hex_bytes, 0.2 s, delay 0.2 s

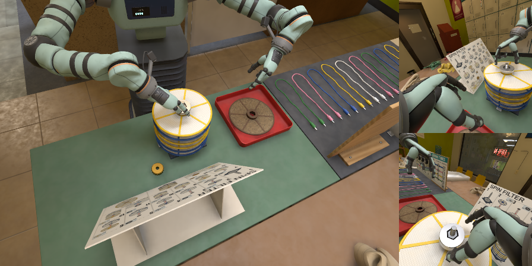R -19 562 450, 33 87 37, 75 0 -67, 46, tips 13 0 105, 13 79 106, 5 36 58. L 213 516 546, -50 86 4, 7 0 100, 42, tips 13 -2 104, 13 -77 106, 6 -36 62. Base. Camera 772, 7 84 53, 100 -9 0

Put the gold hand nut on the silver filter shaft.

6A885978B83A66E7256D28008008008008008008008008008067FE8018008008007B0800800800800800800800800800800800800
